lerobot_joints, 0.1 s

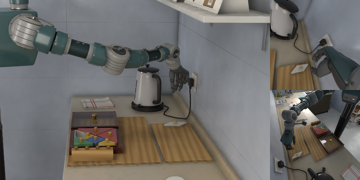R joints 70 12 -62 43 66 -54 -12, 755 -26 195, 0 0 -100, 82 58 0, 25, tips 15 27 124, 24 67 125, 6 67 125, -10 40 66, -21 39 60. Torso joints 806. Base. Camera -150 -1790 744, 35 90 -27, 93 -36 2
{"j1.pos": 69.9, "j2.pos": 12.2, "j3.pos": -62.2, "j4.pos": 43.1, "j5.pos": 66.4, "j6.pos": -54.3, "j7.pos": -11.5, "grip.pos": 26, "thumb_x.pos": 15.1, "thumb_y.pos": 26.7, "thumb_z.pos": 124.3, "index_x.pos": 23.8, "index_y.pos": 66.6, "index_z.pos": 124.9, "middle_x.pos": 6.2, "middle_y.pos": 66.5, "middle_z.pos": 125.0, "ring_x.pos": -9.9, "ring_y.pos": 40.3, "ring_z.pos": 65.7, "little_x.pos": -21.5, "little_y.pos": 39.1, "little_z.pos": 59.8, "t1.pos": 806.2, "forward.pos": 0.0, "left.pos": 0.0, "turn_left.pos": 0.0}

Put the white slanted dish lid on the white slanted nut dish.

{"j1.pos": 70.2, "j2.pos": 12.3, "j3.pos": -62.4, "j4.pos": 43.1, "j5.pos": 66.6, "j6.pos": -54.4, "j7.pos": -11.3, "grip.pos": 25, "thumb_x.pos": 15.1, "thumb_y.pos": 27.3, "thumb_z.pos": 124.5, "index_x.pos": 23.8, "index_y.pos": 66.7, "index_z.pos": 124.9, "middle_x.pos": 6.1, "middle_y.pos": 66.0, "middle_z.pos": 125.0, "ring_x.pos": -9.9, "ring_y.pos": 40.3, "ring_z.pos": 65.8, "little_x.pos": -21.1, "little_y.pos": 39.1, "little_z.pos": 59.0, "t1.pos": 779.3, "forward.pos": 0.1, "left.pos": 0.0, "turn_left.pos": 0.0}
